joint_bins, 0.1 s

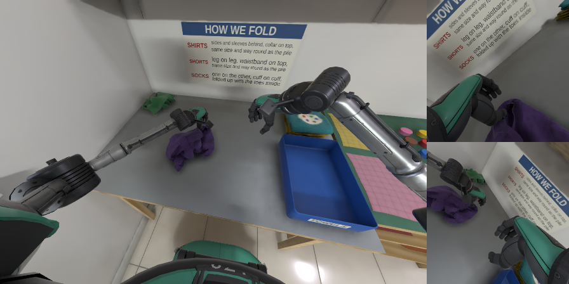R joints 53 40 -44 120 47 -80 27, 497 -76 206, 9 4 -100, 86 50 10, 40, tips 15 19 124, 21 74 125, 4 74 125, -13 75 122, -28 76 109. L joints 49 36 -56 84 19 -41 46, 655 152 42, 31 -6 -95, -94 15 -31, 35, tips 15 -21 125, 21 -72 125, 4 -71 125, -12 -69 122, -28 -72 109. Torso joints 257. Base. Head 9 43. Camera 129 12 527, 64 11 -76, 15 -99 -2

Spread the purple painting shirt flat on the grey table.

128 128 128 128 128 128 128 107 128 128 128 128 128 128 128 128 128 128 128 128 128 128 128 128 128 128 128 128 128 128 92 128 128 128 128 128 128 128 128 128 128 128 128 128 128 128 128 128 128 128 128 128
